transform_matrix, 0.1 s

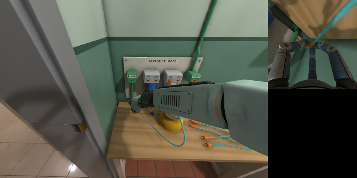R 527 233 101, 56 36 -75, -55 83 -2, 12, tips 0 -20 145, 5 8 145, -11 6 147. Base. Camera 111 213 523, 82 3 -57, 4 -100 0
matrix: -0.618 -0.551 0.560 0.527 -0.421 0.834 0.356 0.233 -0.664 -0.016 -0.748 0.101; gripper: 0.012; thumb: 0.000 -0.020 0.145; index: 0.005 0.008 0.145; middle: -0.011 0.006 0.147
base: 0.000 0.000 0.000

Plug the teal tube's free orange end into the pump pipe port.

matrix: -0.572 -0.505 0.646 0.525 -0.344 0.863 0.370 0.234 -0.744 -0.011 -0.668 0.120; gripper: 0.000; thumb: 0.000 -0.007 0.139; index: 0.001 -0.002 0.141; middle: -0.008 0.000 0.145
